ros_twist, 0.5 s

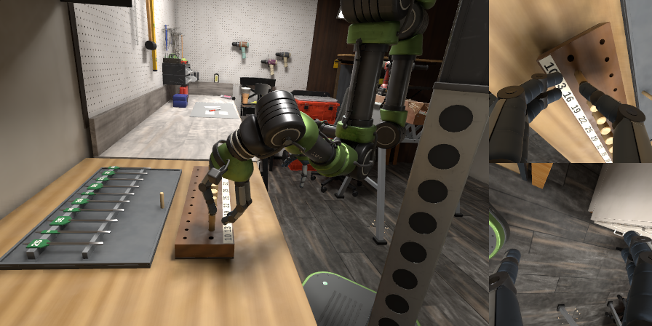R 416 -230 691, 37 -5 -93, 84 -41 36, 126, tips 0 -75 146, 12 74 147, -12 74 147. L 236 528 882, 16 3 -99, 97 17 17, 21, tips 0 20 145, 12 -18 147, -12 -18 146. Base. Camera -89 927 1177, 53 -78 -34, -81 -58 6

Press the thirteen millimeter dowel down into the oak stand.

right_twist: {linear: {x: -0.001, y: -0.001, z: 0.000}, angular: {x: 0.00, y: 0.00, z: 0.00}}
right_gripper: {position: 0.126}
right_thumb: {thumb_x: 0.000, thumb_y: 0.000, thumb_z: 0.000}
right_index: {index_x: 0.000, index_y: 0.000, index_z: 0.000}
right_middle: {middle_x: 0.000, middle_y: 0.000, middle_z: 0.000}
left_twist: {linear: {x: -0.001, y: -0.002, z: -0.044}, angular: {x: 0.00, y: 0.00, z: 0.00}}
left_gripper: {position: 0.020}
left_thumb: {thumb_x: 0.000, thumb_y: 0.000, thumb_z: 0.000}
left_index: {index_x: 0.000, index_y: 0.000, index_z: 0.000}
left_middle: {middle_x: 0.000, middle_y: 0.000, middle_z: 0.000}
cmd_vel: {linear: {x: 0.000, y: 0.000}, angular: {z: 0.000}}
